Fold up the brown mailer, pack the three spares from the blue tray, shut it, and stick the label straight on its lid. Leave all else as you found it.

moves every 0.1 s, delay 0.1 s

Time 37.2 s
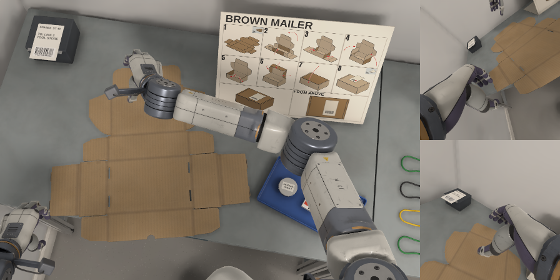C571 R451766379456589508497490599080t515499624i521594626m504595625r487595622l472596607e552730322 L403775291504600504505503400040t515480624i521425626m504424625r488422622l473426609e386731184

R532507498481515514500 L519519541492482500500t500498500i500505500m500505500r500505500e510544560
R534508499480516515500 L524521542493481501500t500501500i500502500m500501500r500504500
R537509498478518516500 L531523541496480502500t500494499i500506499m500501500
R538508497477519517500 L536521522506483506500t500499500i500502500m500501500
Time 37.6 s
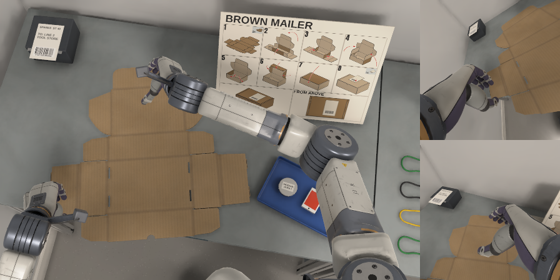C571 R463768378438579496518519596080t515499624i521594626m504595625r487595622l472596607e564736319 L412783307503600495531494405032t515477624i521431625m504429625r488429622l473428609e394749208

R539508496477519517500 L539518496517489512500t500493499i500504499m500502500
R537507494479518516500 L537513473525495515500t500501500i500498500m500501500
R535507493480517515500e530511486 L533508464527498515500
R532507495481516514500e528509486 L528506464526500514500
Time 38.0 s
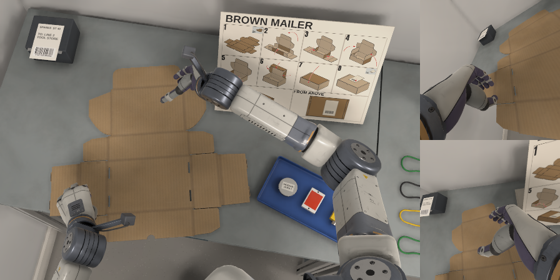C571 R478771376421560493533552579080t515499624i521594626m504595625r487595622l472596607e576742313 L426789302486596523540526412028t515474624i521431625m504431625r488430622l473428609e409758193

R529508498482515514500e525508486 L525507468523501514500e539495439
R527508498483514513500 L523508471522501513500e540492447
R527507497484513512500 L523509471521501513500e533490457
R526506496484513512500 L523509470520501513500e516489472
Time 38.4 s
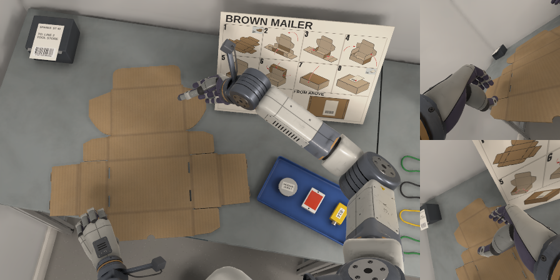C571 R490773374409542499535577554080t515499624i521594626m504595625r487595622l472596607e586745307 L436791290469579554531562428029t515475624i521431625m504431625r488430622l473428609e424756172

R526507496484513512500 L523510470520501513500e499491488
R529508495481515514500 L524512469523502513500e495496498
R533510495479517515500 L527515468527504514500e500503504
R535514494478518516500 L524522475525511509500
